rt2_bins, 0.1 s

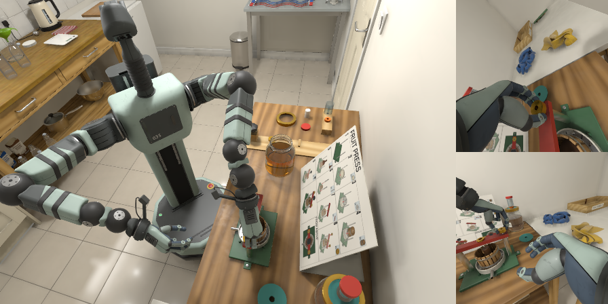R 520 -119 151, 5 82 -56, 100 -7 -1, 30, tips 12 18 104, 20 61 106, 5 61 105, -8 34 55. L 636 35 147, 1 -4 -100, -94 33 -2, 22, tips 14 -21 104, 20 -56 106, 5 -55 105, -8 -36 46. Base. Camera 920 -127 894, -61 29 -74, 53 84 -10

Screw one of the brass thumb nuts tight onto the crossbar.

0 128 128 128 128 128 128 160 128 128 128 128 128 128 128 128 128 128 128 128 128 128 128 128 128 128 233 128 128 128 128 128 128 128 128 128 128 128 128 128 128 128
